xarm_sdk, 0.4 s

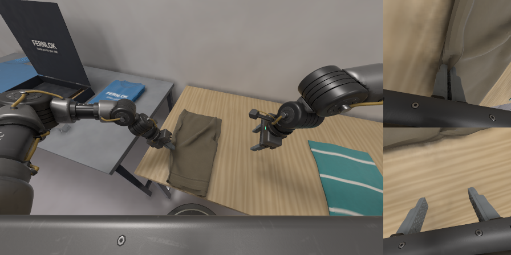R 410 -260 973, 25 10 -96, 93 -29 21, 71. L 448 103 835, -2 -50 -86, 0 -86 50, 3. Base. Head 0 52. Camera 125 0 1417, 62 0 -79, 0 -100 0
right.set_servo_cartesian([410.0, -260.0, 973.0, 167.5, -9.6, 74.9])
right.set_gripper_position(546)
left.set_servo_cartesian([448.4, 102.5, 835.2, 149.8, 1.1, -0.8])
left.set_gripper_position(20)
base.move(0.0, 0.0, 0.0)
head.move(0.1, 52.0)

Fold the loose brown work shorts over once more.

right.set_servo_cartesian([410.0, -260.2, 972.9, 167.5, -9.6, 74.9])
left.set_servo_cartesian([448.8, 99.7, 832.7, 149.3, 1.0, -0.8])
left.set_gripper_position(19)
